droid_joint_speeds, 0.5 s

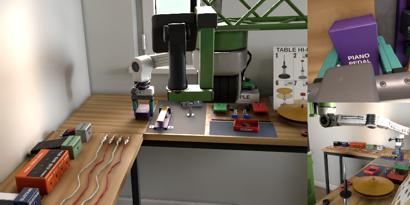R joints 95 91 -110 57 -78 74 -123, 598 -553 21, 0 0 -100, -99 10 0, 62. Torso joints 316. Base. Camera 440 941 633, 7 -93 -35, -100 -6 -4

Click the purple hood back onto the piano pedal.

[0.20, 0.18, 0.08, 0.20, 0.06, 0.12, -0.02, 0.49, 0.000, 0.000, 0.000, 0.000]
